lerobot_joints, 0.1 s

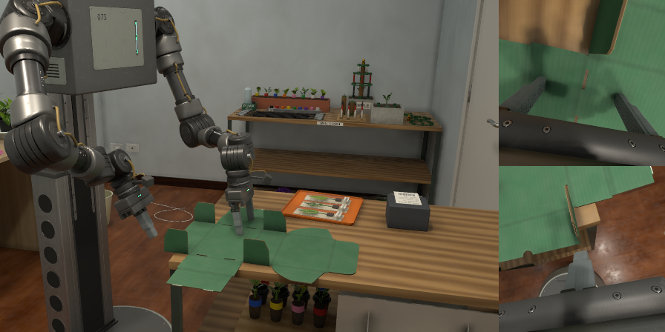R joints 46 34 -120 118 13 -76 93, 340 -150 809, 49 9 -87, 18 -98 0, 0. L joints 21 2 -25 76 -53 -83 87, 495 104 776, 16 3 -99, 18 -98 0, 109. Torso joints 866. Base. Camera 1110 -1116 1350, -43 86 -28, 89 45 2
{"right_j1.pos": 46.4, "right_j2.pos": 33.6, "right_j3.pos": -120.4, "right_j4.pos": 118.4, "right_j5.pos": 12.8, "right_j6.pos": -76.2, "right_j7.pos": 93.4, "right_grip.pos": 0, "left_j1.pos": 20.5, "left_j2.pos": 2.3, "left_j3.pos": -25.4, "left_j4.pos": 75.7, "left_j5.pos": -52.9, "left_j6.pos": -83.1, "left_j7.pos": 87.4, "left_grip.pos": 99, "t1.pos": 865.9, "forward.pos": 0.0, "left.pos": 0.0, "turn_left.pos": 0.0}

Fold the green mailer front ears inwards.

{"right_j1.pos": 43.2, "right_j2.pos": 33.0, "right_j3.pos": -115.1, "right_j4.pos": 116.1, "right_j5.pos": 9.2, "right_j6.pos": -75.6, "right_j7.pos": 92.8, "right_grip.pos": 0, "left_j1.pos": 21.2, "left_j2.pos": 3.7, "left_j3.pos": -28.3, "left_j4.pos": 73.5, "left_j5.pos": -50.5, "left_j6.pos": -80.0, "left_j7.pos": 87.5, "left_grip.pos": 100, "t1.pos": 864.9, "forward.pos": 0.1, "left.pos": 0.0, "turn_left.pos": 0.0}
